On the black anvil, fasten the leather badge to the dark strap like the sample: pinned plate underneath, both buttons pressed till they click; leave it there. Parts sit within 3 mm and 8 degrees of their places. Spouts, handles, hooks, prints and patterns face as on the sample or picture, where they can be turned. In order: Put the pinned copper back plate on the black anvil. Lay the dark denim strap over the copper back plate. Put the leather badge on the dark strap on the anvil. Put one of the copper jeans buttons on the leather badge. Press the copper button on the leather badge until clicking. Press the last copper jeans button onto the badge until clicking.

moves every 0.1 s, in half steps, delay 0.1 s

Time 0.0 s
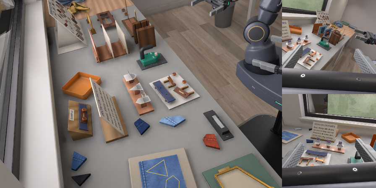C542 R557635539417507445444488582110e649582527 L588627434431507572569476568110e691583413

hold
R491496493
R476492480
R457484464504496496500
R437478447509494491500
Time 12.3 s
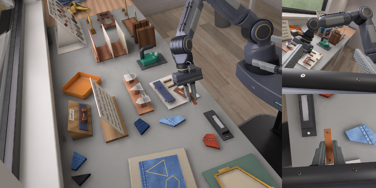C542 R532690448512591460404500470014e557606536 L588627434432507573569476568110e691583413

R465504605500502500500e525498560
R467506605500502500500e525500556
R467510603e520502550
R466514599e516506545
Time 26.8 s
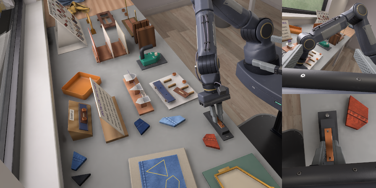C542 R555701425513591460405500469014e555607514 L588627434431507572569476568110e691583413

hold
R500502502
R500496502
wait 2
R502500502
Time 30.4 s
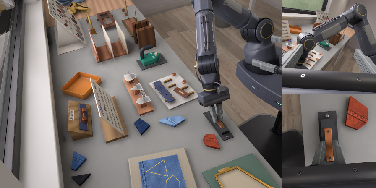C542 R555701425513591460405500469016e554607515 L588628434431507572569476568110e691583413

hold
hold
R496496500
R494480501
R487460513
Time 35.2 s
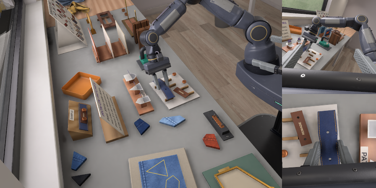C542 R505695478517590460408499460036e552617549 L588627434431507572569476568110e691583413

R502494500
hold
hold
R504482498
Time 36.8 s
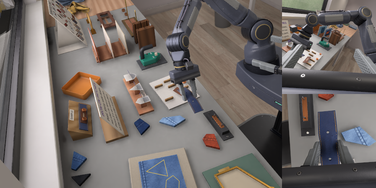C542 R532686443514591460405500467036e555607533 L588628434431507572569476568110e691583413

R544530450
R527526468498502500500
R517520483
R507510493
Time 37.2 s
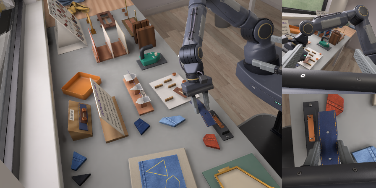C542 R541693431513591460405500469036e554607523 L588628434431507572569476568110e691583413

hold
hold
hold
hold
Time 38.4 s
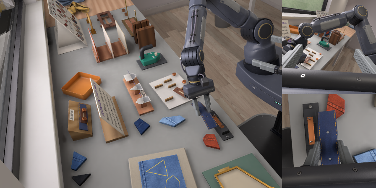C542 R542694430513590459405500470036e554607522 L588628434431507572569476568110e691583413

R560508475e510492473
R548512480e508494473
R533514487e502500480
R516516495
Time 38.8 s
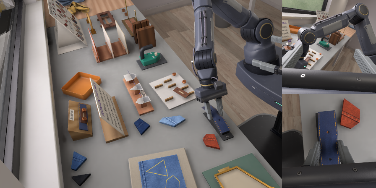C542 R553696425513591460405500470036e555606517 L588628434431507572569476568110e691583413

R506516499
R502514502
R500516502
R500514502
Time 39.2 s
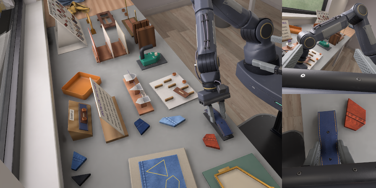C542 R555699424513591460405500470036e555607516 L588628434431507572569476568110e691583413

R500512500
hold
R502502502
hold
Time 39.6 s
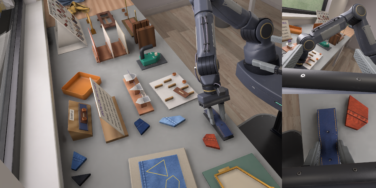C542 R555702424513591460405500470036e554608515 L588628434431507572569476568110e691583413

hold
R500498500500500500510
hold
hold
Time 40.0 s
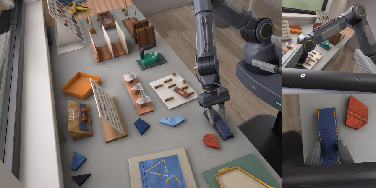C542 R555702424513591460405500470036e554608515 L588627434431507572569476568110e691583413

hold
hold
hold
R502498502
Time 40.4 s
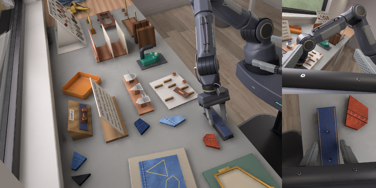C542 R555702424513591460405500470046e554608515 L588627434431507572569476568110e691583413

R502484502
R500464504
R488448521506494497500
R476442544512490495497
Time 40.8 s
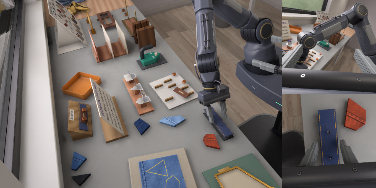C542 R555698425513591460405500469046e555606516 L588628434431507572569476568110e691583413

R462450568517484492500e498500542
R453462582521480492500e493506539
R446474593525478490500e491510531
R446482595525478492495e492510521
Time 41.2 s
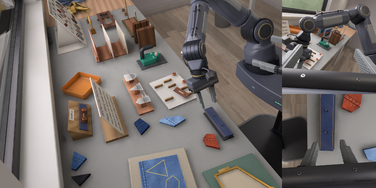C542 R546688439522594474409510459043e556606524 L588627434431507572569476568110e691583413

R446490597525478492500e489514515
R442496599526478494500e487516509
R444506597526478494500e484520503
R444514595528478496500
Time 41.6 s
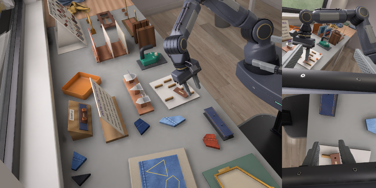C542 R535686459530595494418522448040e554608528 L588627434431507572569476568110e691583413

R453526578524482496500
R465532559516488497500
R479534538510492499500
R490526521
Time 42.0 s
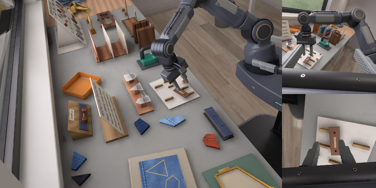C542 R526692474533594511425533443040e551612527 L588628434431507572569476568110e691583413

R499514506
R500506502
hold
hold
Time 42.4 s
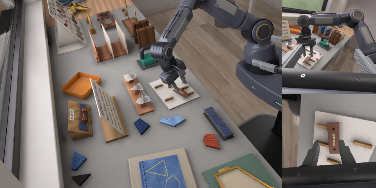C542 R525695475532594513425533443040e550613527 L588627434431507572569476568110e692583413

R502504498494502504500
R502510498489502511500
R504522498487504513500
R504532498489504511500e500502522
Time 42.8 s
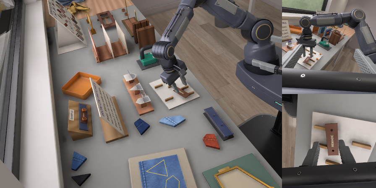C542 R525697475528596508423527442040e550612529 L588627434431507573569476568110e692583413

R502534498493502507500
R500526500
hold
R502504502
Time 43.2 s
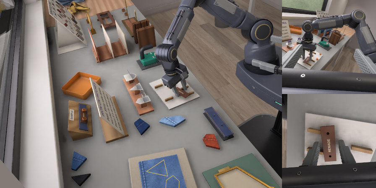C542 R525703474524597503421521442040e550613532 L588628434431507572569476568110e691583413

hold
R502498500500500500486
hold
hold
hold
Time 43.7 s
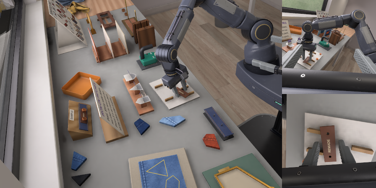C542 R525703474524597503421521442039e550613532 L588628434431507572569476568110e691583413

hold
hold
R502492500
R502480500
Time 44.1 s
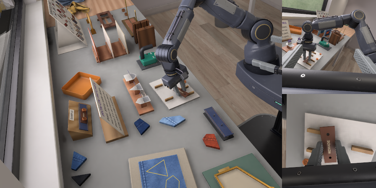C542 R525703474524597503421521442026e550613532 L588627434431507572569476568110e691583413

R502472500
R502472502
R502482502
R500490502
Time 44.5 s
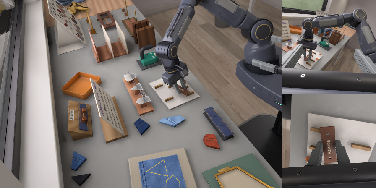C542 R525699474524597503421521442026e551611532 L588627434431507572569476568110e691583413

hold
hold
hold
R507494487500494502500
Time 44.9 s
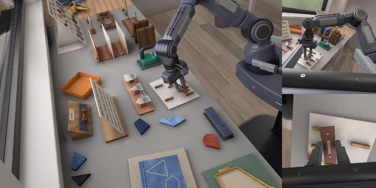C542 R525698474524597503421521442026e552611532 L588627434431507572569476568110e691583413

R510490477500486502500
R512488471500476502500
R510490475500468502500
R510490477498462504500
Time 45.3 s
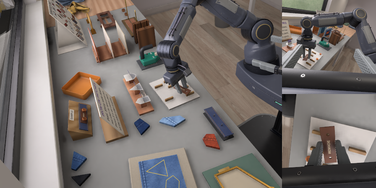C542 R526696471523597505427521435026e552611530 L588628434431507572569476568110e691583413

R510492477498462504500e495508484
R508492479498462502500
R508494479498460502500
R508492479498460504500
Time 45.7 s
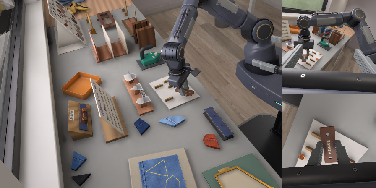C542 R528695466518598510446519418026e551612526 L588628434431507572569476568110e692583413

R508494481498462504500
R508494481498462502500
R506494481498462502500
R508494479496462502500
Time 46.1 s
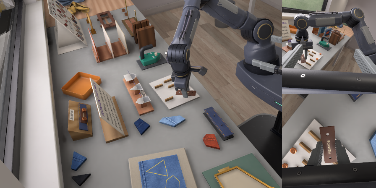C542 R529694462513598513471517406026e550612523 L588627434431507572569476568110e692583413

R508492477496460502500e493508489
R508494479498462502500
R506494479498462502500
R508494479496462502500
